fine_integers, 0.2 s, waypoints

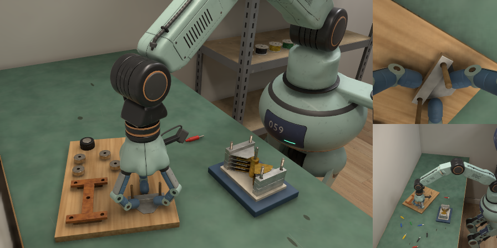R 600 47 20, 2 4 -100, 52 85 5, 32, tips 0 -25 133, 21 12 133, -21 13 132. Base. Camera 890 457 497, -59 -62 -52, -74 67 3
60031,4707,2003,8426,30155,713,3248,0,-2458,13280,2064,1221,13270,-2065,1255,13228,0,0,0

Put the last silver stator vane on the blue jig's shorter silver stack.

59932,4751,1573,8485,30057,724,3253,0,-2475,13251,2070,1217,13279,-2066,1252,13219,-10,20,0
